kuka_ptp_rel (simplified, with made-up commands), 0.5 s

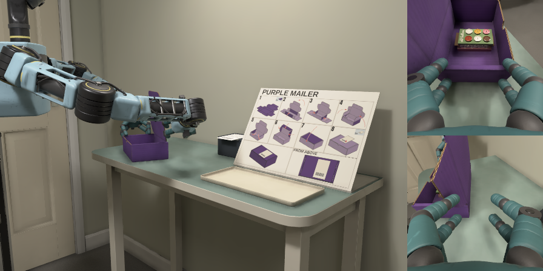R joints 63 41 -69 65 137 -71 1, 552 -110 917, -6 91 -41, 100 6 0, 45, tips 18 -30 131, 19 31 131, -19 31 131, -19 -31 131. L joints 86 68 -114 103 149 -42 -3, 444 157 859, 6 -82 -57, -100 -7 -1, 80, tips 19 48 131, 19 -48 131, -19 -48 131, -19 48 131. Torso joints 654. Base. Camera 266 -1377 1126, 29 94 -17, 96 -29 0

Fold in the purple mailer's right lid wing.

R: PTP_REL {A1 -2.08, A2 1.78, A3 -0.32, A4 10.44, A5 -2.30, A6 7.06, A7 4.52}
R: GRIP(46.5)
R: SET_thumb({thumb_x -0.1, thumb_y -1.0, thumb_z 1.1})
L: PTP_REL {A1 -0.01, A2 -0.05, A3 0.01, A4 -0.05, A5 0.02, A6 -0.01, A7 0.00}
L: GRIP(79.2)
